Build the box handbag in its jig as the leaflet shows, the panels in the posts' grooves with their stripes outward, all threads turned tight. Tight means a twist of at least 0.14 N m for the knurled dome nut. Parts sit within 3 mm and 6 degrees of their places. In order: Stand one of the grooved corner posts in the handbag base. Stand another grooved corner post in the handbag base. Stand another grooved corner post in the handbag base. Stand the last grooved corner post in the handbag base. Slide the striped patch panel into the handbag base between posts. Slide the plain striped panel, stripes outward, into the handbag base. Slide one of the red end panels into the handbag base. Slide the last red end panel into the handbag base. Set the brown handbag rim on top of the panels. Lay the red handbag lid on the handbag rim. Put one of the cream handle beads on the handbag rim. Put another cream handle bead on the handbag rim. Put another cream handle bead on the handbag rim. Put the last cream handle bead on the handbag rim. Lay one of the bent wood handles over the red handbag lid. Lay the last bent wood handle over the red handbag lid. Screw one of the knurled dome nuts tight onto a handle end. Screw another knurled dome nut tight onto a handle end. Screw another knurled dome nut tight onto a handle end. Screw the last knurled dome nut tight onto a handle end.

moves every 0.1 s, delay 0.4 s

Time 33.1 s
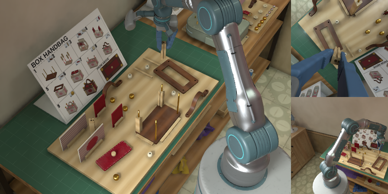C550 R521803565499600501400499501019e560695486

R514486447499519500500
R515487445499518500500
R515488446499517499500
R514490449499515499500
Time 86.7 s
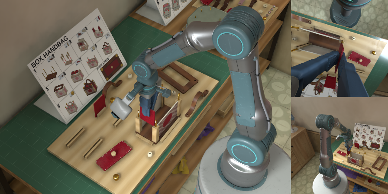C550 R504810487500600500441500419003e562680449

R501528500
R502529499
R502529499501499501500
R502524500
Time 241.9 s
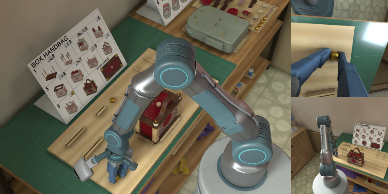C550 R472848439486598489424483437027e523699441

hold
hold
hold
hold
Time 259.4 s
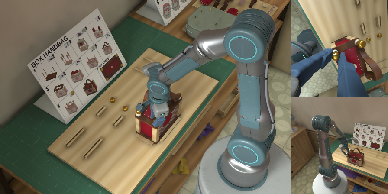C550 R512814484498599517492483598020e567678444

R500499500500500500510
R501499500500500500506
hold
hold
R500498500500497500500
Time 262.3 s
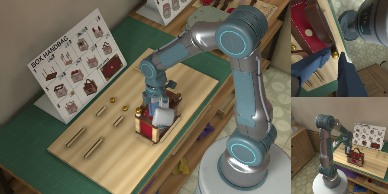C550 R513812479507599487548485413026e564680450

R502499507501441500500
R501499507501442500500
R500499506501442500500
R498501506501442500500
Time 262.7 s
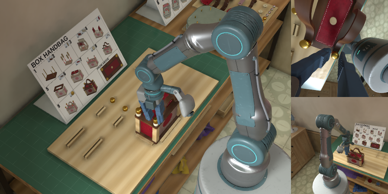C550 R515813481515599496596484476026e561680449

R497502504500449500500
R498503502500464500500
R498502501501480500474
R500500500501492500500
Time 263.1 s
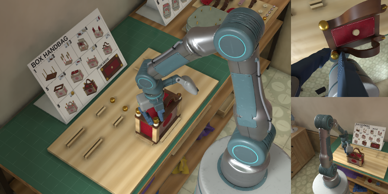C550 R515813483513599509583484553026e563680447

hold
hold
hold
hold
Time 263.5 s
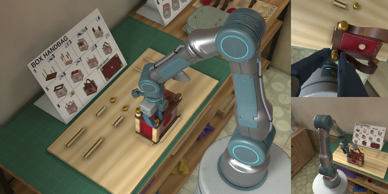C550 R514814484509599514559483579026e563680446

hold
hold
R502499499500513501500
R503499497500536501500
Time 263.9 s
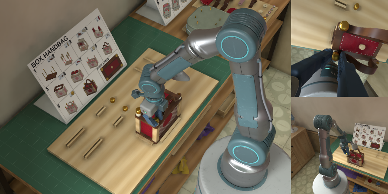C550 R514814484510599514559483579020e563679446

R504499495499554501500
R503499494499561500500
R502499494500562500500
R501499493500562500500
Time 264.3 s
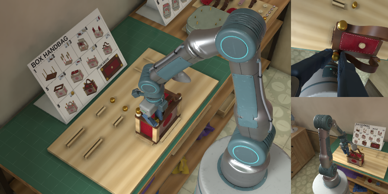C550 R514814484511599512575483565020e563680446

R499499494500562501500
R498499494500562501500
R497499495500562501500
R496499496500561501500
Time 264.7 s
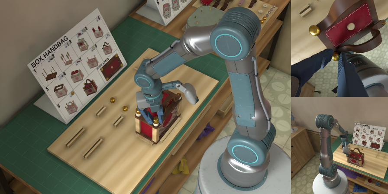C550 R515814481516599499598484486020e560681449

R495499497500561501500
R494499498500562501500
R494499500500562501500
R494499501500562501500
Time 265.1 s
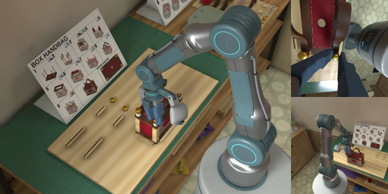C550 R514814479509599487553485417020e561681451

R494499503500561501500
R495499504501562501500
R496499505501562500500
R497499506501562500500
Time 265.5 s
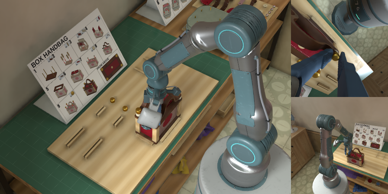C550 R511814479495599485471484406020e565680450

R499499506500559501500
R500499506501555501500
R501499506501552501500
R502499505500551500500
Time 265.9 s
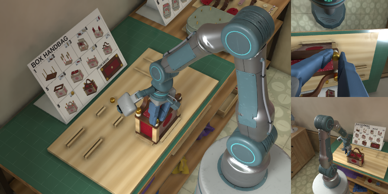C550 R509814480486599494409484461020e568679447

R503499505500550500500
R504499504500549500500
R504499504500549500500
R505499503500550500500
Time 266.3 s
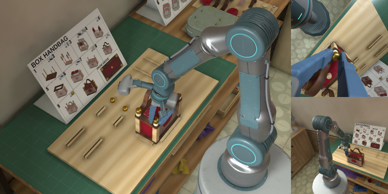C550 R509814482484599506407483534020e570678445

R506499502500553500500
R506499502501553500500
R504499501500537500500
R502499500500516500500
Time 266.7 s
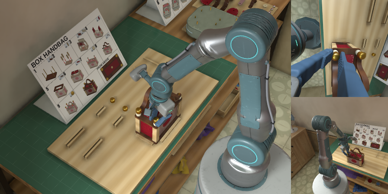C550 R510814484491599514450483585020e569678444

hold
hold
hold
R501499500500500500510
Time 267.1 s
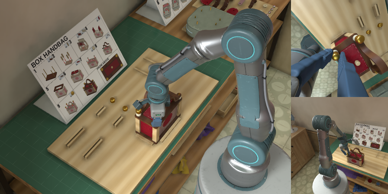C550 R512814485499599517498483599020e567679445

R501499500500500500506
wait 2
R501498500500497500500
R500496500500489500500
R498495500500477500500
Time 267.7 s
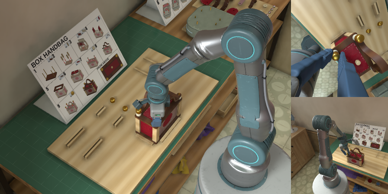C550 R512814485499599517498483599029e567679445

R496496499500462500500
R496497498500452500500
R496498497500448501500
R496498496500448501500
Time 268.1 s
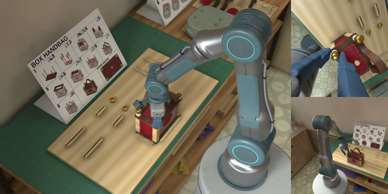C550 R511814485498599517488483598026e568678444

R497497495500448501500
R498495494500449500500
R499495493500448500500
R500497493500446500500
